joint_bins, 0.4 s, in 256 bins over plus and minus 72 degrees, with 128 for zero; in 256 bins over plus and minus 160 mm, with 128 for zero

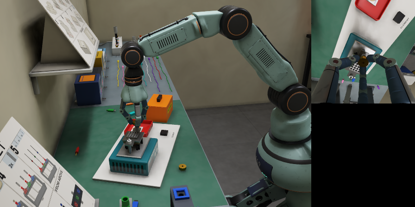R joints -2 23 76 -1 70 -157, 544 17 953, 1 0 -100, -94 35 -1, 20, tips 0 -18 146, 16 9 146, -16 8 146. Torso joints 151. Base. Camera 558 987 1469, -8 -90 -42, -99 11 -4

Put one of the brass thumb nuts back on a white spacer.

128 128 130 128 126 128 10 128 128 128 128 128 128 128 128 128 128 128 128 128
